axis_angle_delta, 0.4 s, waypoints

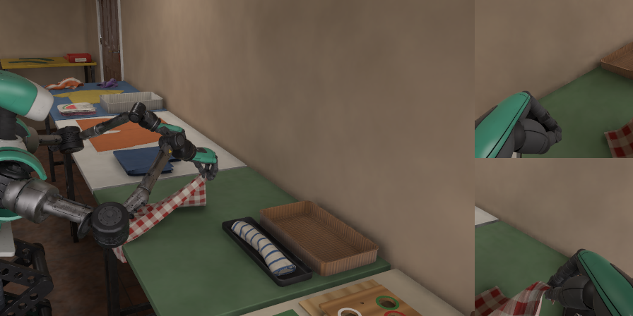R 681 -142 173, 23 28 -93, 96 6 26, 0, tips 14 43 126, 20 54 127, 4 50 126, -12 47 122, -28 49 109. L 685 89 172, 23 -26 -94, -97 7 -25, 0, tips 13 -43 124, 17 -51 126, 3 -45 124, -13 -47 121, -28 -49 109. Base. Camera 68 -1526 768, 44 83 -33, 89 -46 3

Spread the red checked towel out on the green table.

right position: 7.6 0.1 -3.9; rotation: -0.11 -0.84 -0.53 7.3; thumb: 0.4 3.0 -1.4; index: 0.0 -2.0 -0.8; middle: 0.1 -0.9 -0.4; ring: 0.0 0.0 0.0; little: 0.0 0.1 0.0
left position: 7.6 -0.1 -3.9; rotation: 0.11 -0.87 0.48 7.0; thumb: 0.2 0.0 0.0; index: 0.4 0.1 0.0; middle: 0.1 -0.5 0.1; ring: 0.0 -0.4 0.0; little: 0.0 -0.4 0.0
base: 0.0 0.0 0.0
